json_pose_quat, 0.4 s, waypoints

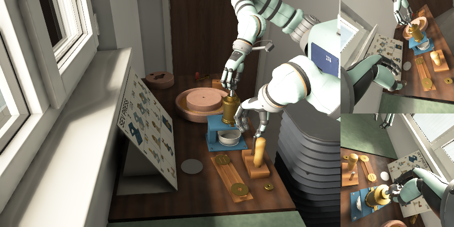R 451 45 241, -1 0 -100, 79 61 0, 21, tips 11 23 104, 18 57 105, 3 56 104. L 467 331 252, 0 0 -100, -58 82 0, 25, tips 13 -20 104, 18 -58 105, 3 -58 105. Base. Camera 668 903 661, 0 -86 -52, -100 3 -5
{"right": {"position": [0.451, 0.045, 0.241], "rotation": [0.002, -0.442, -0.897, 0.001], "gripper": 0.021, "thumb": [0.011, 0.023, 0.104], "index": [0.018, 0.057, 0.105], "middle": [0.003, 0.056, 0.104]}, "left": {"position": [0.467, 0.331, 0.252], "rotation": [0.001, 0.304, -0.953, 0.000], "gripper": 0.025, "thumb": [0.013, -0.020, 0.104], "index": [0.018, -0.058, 0.105], "middle": [0.003, -0.058, 0.105]}, "base": [0.000, 0.000, 0.000]}

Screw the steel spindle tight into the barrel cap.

{"right": {"position": [0.451, 0.047, 0.241], "rotation": [0.000, -0.788, -0.615, 0.001], "gripper": 0.006, "thumb": [0.015, 0.035, 0.101], "index": [0.017, 0.047, 0.102], "middle": [0.003, 0.055, 0.103]}, "left": {"thumb": [0.013, -0.021, 0.104], "index": [0.019, -0.058, 0.105]}}
